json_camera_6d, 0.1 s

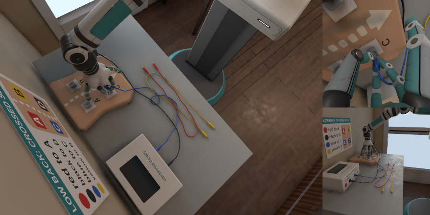R -231 -84 743, 11 36 93, 72 61 -32, 6, tips 0 -14 146, 89 -29 145, 6 7 147, -6 8 147, -89 -29 145. Base. Camera 804, 11 -28 -95
{"arm": {"position": [-0.231, -0.084, 0.743], "rotation": [0.683, -0.704, 0.193, 0.723, 0.613, -0.320], "gripper": 0.006, "thumb": [0.000, -0.014, 0.146], "index": [0.089, -0.029, 0.145], "middle": [0.006, 0.007, 0.147], "ring": [-0.006, 0.008, 0.147], "little": [-0.089, -0.029, 0.145]}, "base": [0.000, 0.000, 0.000]}

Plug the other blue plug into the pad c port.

{"arm": {"position": [-0.231, -0.084, 0.743], "rotation": [0.683, -0.704, 0.193, 0.723, 0.614, -0.317], "gripper": 0.010, "thumb": [0.000, -0.016, 0.146], "index": [0.103, -0.034, 0.137], "middle": [0.009, 0.012, 0.146], "ring": [-0.009, 0.012, 0.146], "little": [-0.106, -0.034, 0.135]}, "base": [0.000, 0.000, 0.000]}
